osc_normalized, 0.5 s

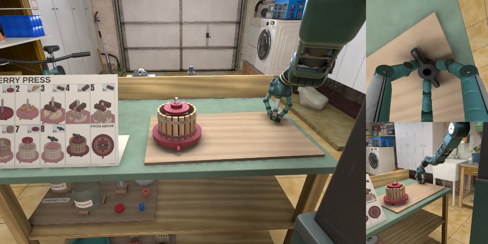R 563 -302 38, 0 0 -100, -92 -38 0, 40, tips 0 -27 153, 24 14 152, -25 15 153. Base. Camera -198 272 458, 86 -17 -47, -20 -98 0

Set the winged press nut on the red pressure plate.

[0.005, 0.005, -0.037, 0.000, 0.000, 0.000, 0.78, 0.000, 0.048, -0.022, -0.056, -0.031, -0.028, 0.052, -0.030, -0.024, 0.000, 0.000, 0.000]
